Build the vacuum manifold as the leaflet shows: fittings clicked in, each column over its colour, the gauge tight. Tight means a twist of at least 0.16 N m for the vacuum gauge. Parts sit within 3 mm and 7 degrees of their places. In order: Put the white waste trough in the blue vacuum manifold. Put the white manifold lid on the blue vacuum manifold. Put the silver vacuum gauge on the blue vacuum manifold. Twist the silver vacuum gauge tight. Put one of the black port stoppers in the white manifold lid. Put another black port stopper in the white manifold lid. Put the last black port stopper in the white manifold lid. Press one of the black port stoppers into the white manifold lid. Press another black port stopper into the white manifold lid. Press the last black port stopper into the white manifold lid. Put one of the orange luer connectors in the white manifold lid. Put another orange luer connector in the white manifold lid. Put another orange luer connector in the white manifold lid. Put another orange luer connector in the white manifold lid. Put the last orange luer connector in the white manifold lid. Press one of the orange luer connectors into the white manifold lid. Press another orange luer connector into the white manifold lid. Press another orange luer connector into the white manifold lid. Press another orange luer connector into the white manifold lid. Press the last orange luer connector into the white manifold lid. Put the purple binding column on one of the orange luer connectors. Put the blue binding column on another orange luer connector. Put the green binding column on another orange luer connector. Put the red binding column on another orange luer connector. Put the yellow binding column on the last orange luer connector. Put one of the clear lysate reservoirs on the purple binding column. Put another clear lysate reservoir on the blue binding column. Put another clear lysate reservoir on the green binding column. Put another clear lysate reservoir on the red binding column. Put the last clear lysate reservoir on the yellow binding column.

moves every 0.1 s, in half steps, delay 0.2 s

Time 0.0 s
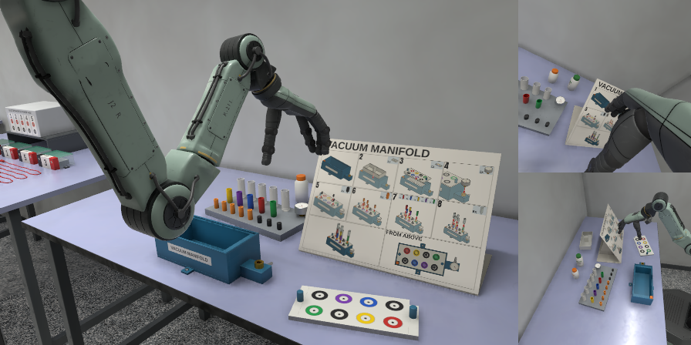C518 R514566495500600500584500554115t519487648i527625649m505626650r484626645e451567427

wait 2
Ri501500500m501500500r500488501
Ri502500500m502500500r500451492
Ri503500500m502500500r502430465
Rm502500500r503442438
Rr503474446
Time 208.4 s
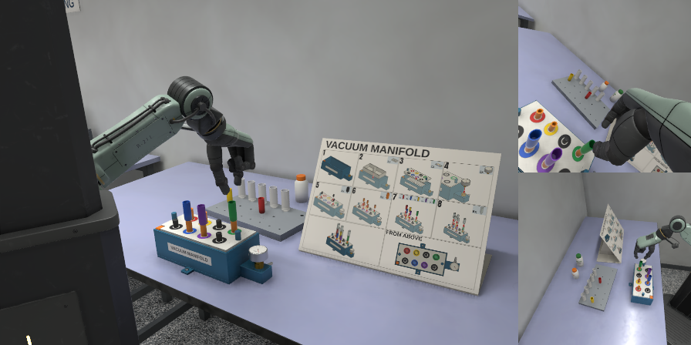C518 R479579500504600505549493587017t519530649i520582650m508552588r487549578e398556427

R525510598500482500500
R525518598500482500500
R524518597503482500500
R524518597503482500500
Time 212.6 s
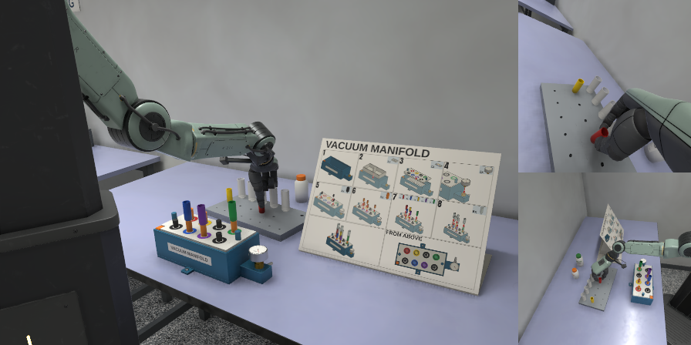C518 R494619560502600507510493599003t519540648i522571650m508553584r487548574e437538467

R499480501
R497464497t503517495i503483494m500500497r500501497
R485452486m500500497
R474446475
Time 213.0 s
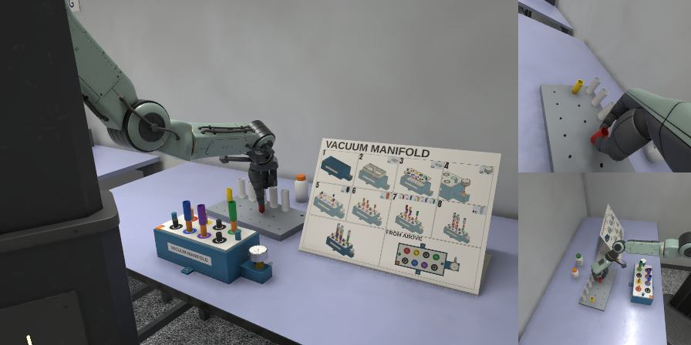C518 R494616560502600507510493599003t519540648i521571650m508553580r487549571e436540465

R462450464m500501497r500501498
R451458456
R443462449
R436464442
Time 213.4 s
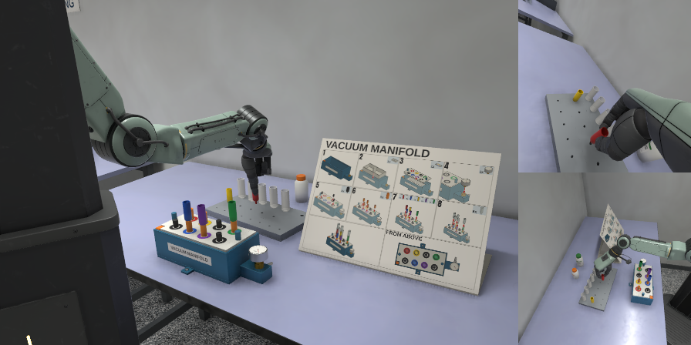C518 R487604554502600507510493599004t519540648i522571650m508554576r487551568e426547456

R429464436499498501500
R423466433
R423468433
R426472436499498501500
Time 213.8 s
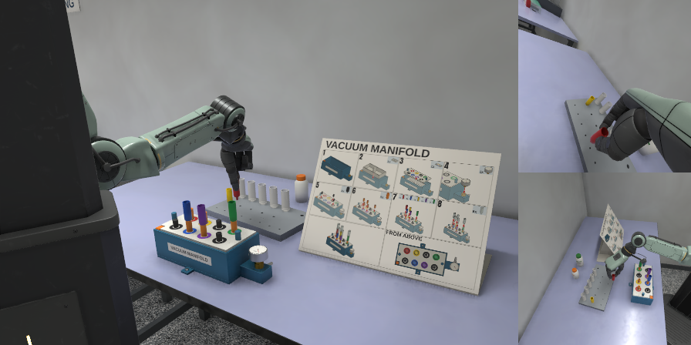C518 R475597542502600507510493599004t519540648i522571650m508554575r487551567e416552446

R430474437
R436478442
R445484451
R455492460
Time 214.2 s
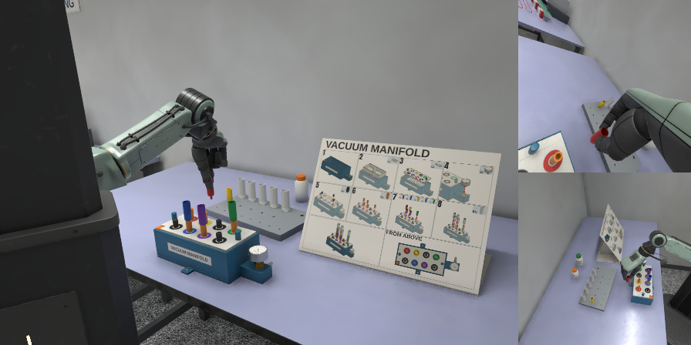C518 R457590526503600507509492599004t519540648i522571650m508554575r487551567e400556429

R468500470500498500500t504517495r500501500
R481508482
R493512493
R497508500499500501500
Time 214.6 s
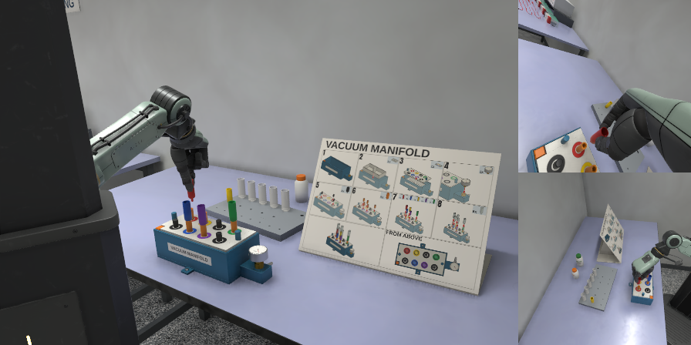C518 R449588519503600507509492599004t519540648i522571650m508554575r487551567e394556423

hold
R500500500
hold
R500502500
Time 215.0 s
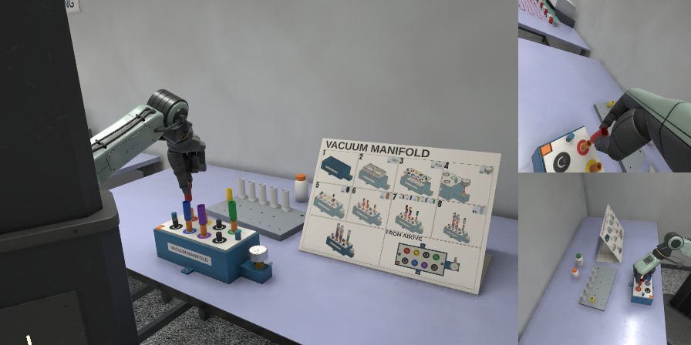C518 R448590518502600507508493599004t520540648i522571650m508554575r487552567e393556422

R500506500499500501500
R503508500499500504500
R503508500
R501508499500500500500
R500510500
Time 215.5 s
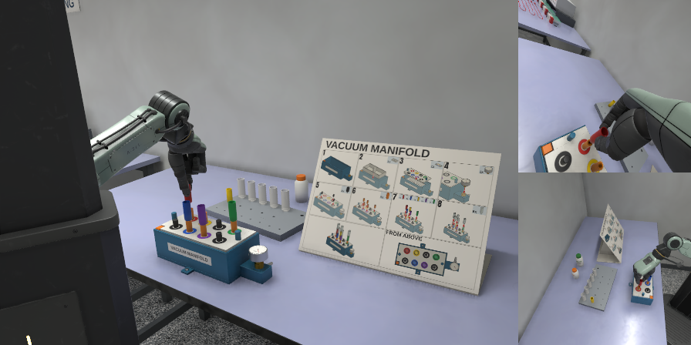C518 R448591518500600506508494599004t520540648i522571650m508554575r487552567e393556422

R500510500
R500510500
R500510500
R500510500
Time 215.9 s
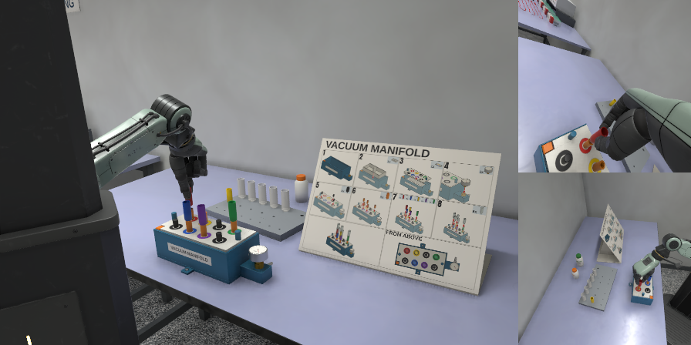C518 R448593518500600506508494599004t520540648i522571650m508554575r487552567e393556422

R500508500
hold
hold
R499502499t503513496i502487496
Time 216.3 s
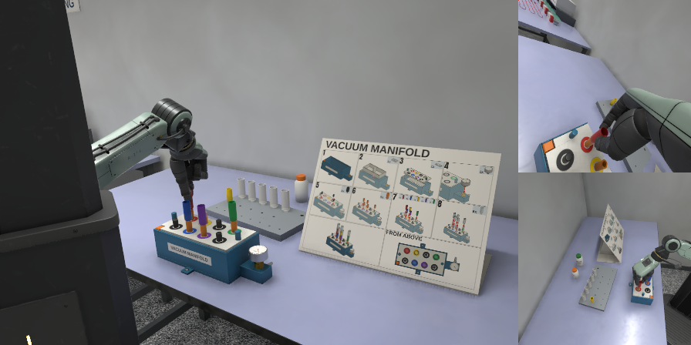C518 R448595518500600506508494599004t520540648i522571650m508554575r487552567e393556422

Rt501504499i501496499
R500502500t500499500i500501500
hold
R500500500t500499500
R500498500t500499500i500501500
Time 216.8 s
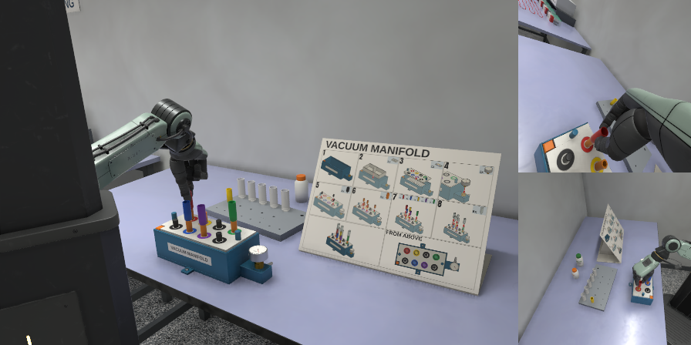C518 R448595518501600506508494599006t520539648i522573650m508554575r487552567e393556422

Rt500497500i499503500
R500494500t500493500i498508500m500498503r500499503
R500478500t500493500m500499505r500497507
R501460501t500496500m500499510r500497508
R503436508r500498508
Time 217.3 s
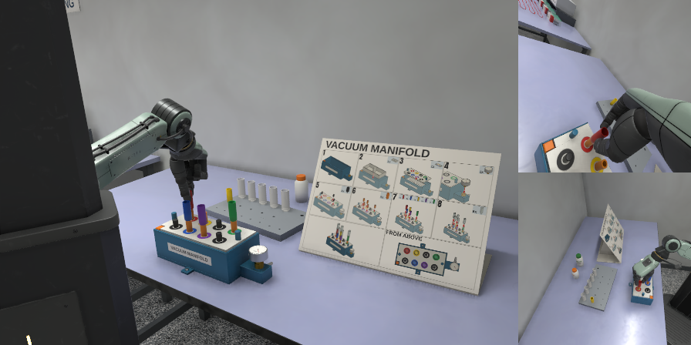C518 R448594518500600506508494599013t519533648i521578650m508553577r487551569e393556422

R506424522m500500504
R516440553m500500503r500500503
R524468583r500500502
R530494597m500500503
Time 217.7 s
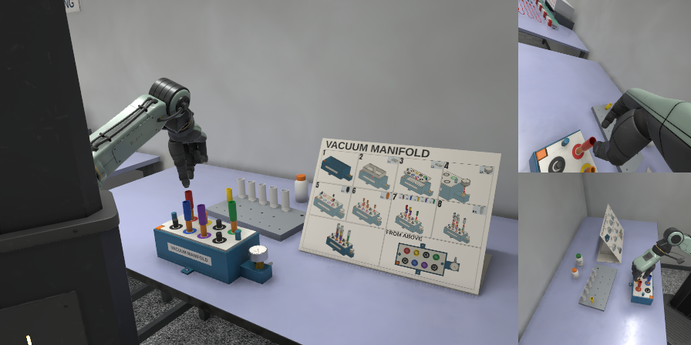C518 R449580521501600507509493599017t519531648i520582650m508552585r487548578e399556429

R530510600500502500500m500500503
R528518598
R528518598
R528518598
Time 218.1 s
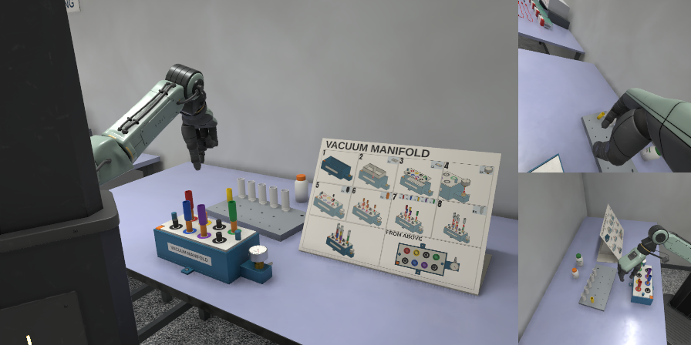C518 R454579540500600505509495599017t519531648i520582650m508552588r487548580e408554442

R530520600
R530522600504502498500
R530524597
R525538584
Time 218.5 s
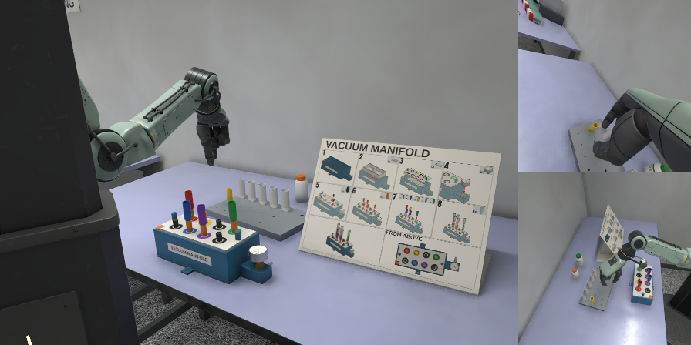C518 R462584564500600505509495599017t519531648i520582650m508552590r487548580e419547462

R520552569
R514564546
R508566527
R505560513
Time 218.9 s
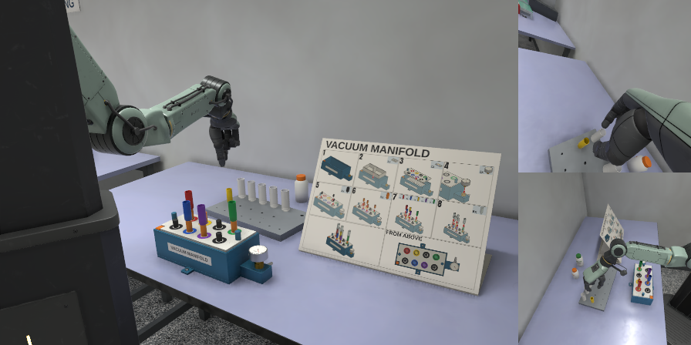C518 R467593582500600506510494599017t519531648i520582650m508552590r487548580e425539475

R502550504
R500538500
R499524499
R501512499
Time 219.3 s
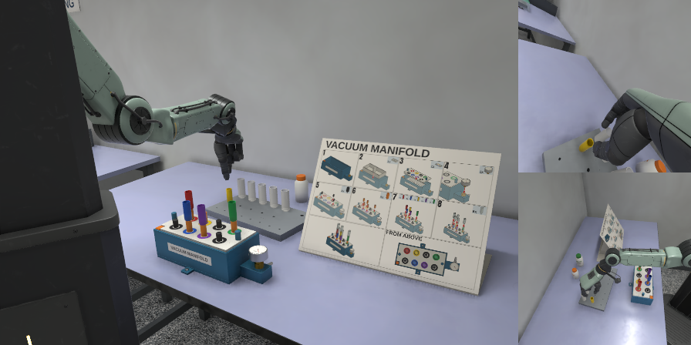C518 R468605585500600506510494599017t519531648i520582650m508552590r487548580e426537477

hold
hold
hold
R499518499500502500500
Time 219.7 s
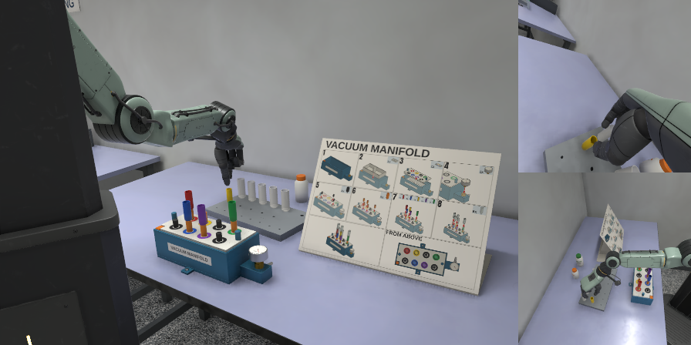C518 R468607585501600507510493599017t519531648i520582650m508552590r487548580e426537477

R499534499
R500542500
R500540500
R501532499
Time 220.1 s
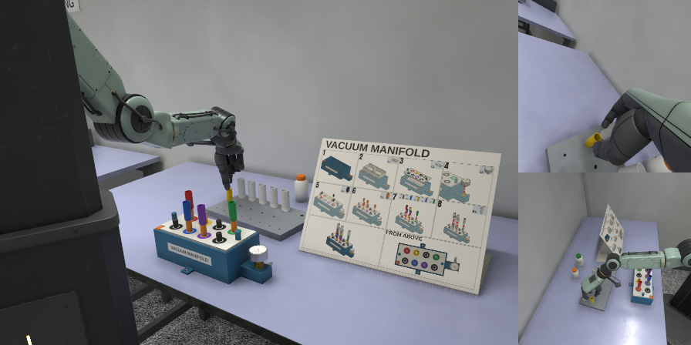C518 R468613585501600507511493599017t519531648i520582650m508552590r487548580e427536478

R501520499
R500510500
hold
hold
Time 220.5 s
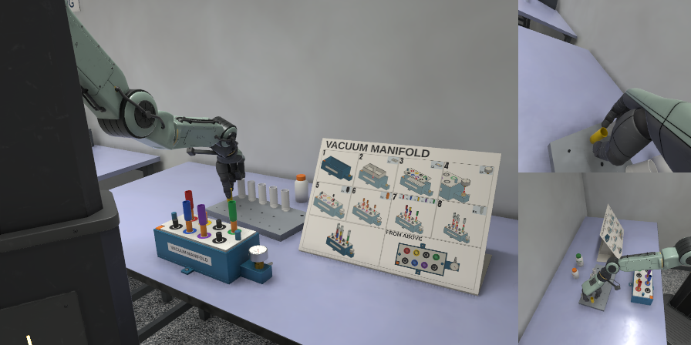C518 R468618585501600507511493599017t519531648i520582650m508552590r487548580e428535480

R499500499
Rt500501500i500497499
Rt500505500i501493500
R499500501t500508500i501494500
Rt500509500i501495500
Rt500503500i500495500
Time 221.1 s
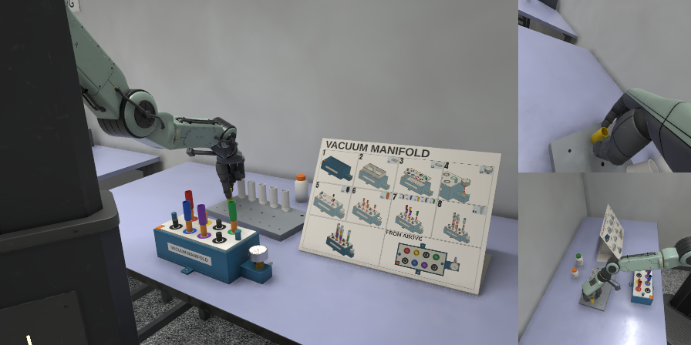C518 R468618584501600507511493599012t519534648i521577650m508552590r487548580e428535480

Rt500503500i500496500
Rt501504498i501494498m500500499r500500499
Rt501512496i502489496m500500496r500500497
Rt502517494i503485494r500500496
